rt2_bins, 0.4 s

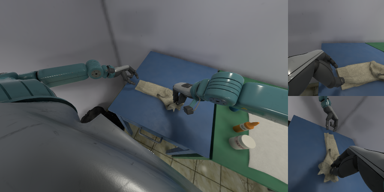R 433 38 205, -3 -7 -100, 56 83 -7, 0, tips 15 37 125, 21 50 125, 4 48 125. L 450 302 170, 18 -68 -71, -97 -25 0, 22, tips 15 -21 124, 16 -73 125, 6 -44 74. Base. Camera 160 39 606, 44 30 -85, 57 -82 0

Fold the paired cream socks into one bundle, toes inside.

0 157 178 116 119 134 153 255 128 128 128 128 128 128 128 128 128 128 128 128 128 128 128 195 128 128 128 128 128 128 128 128 128 128 128 128
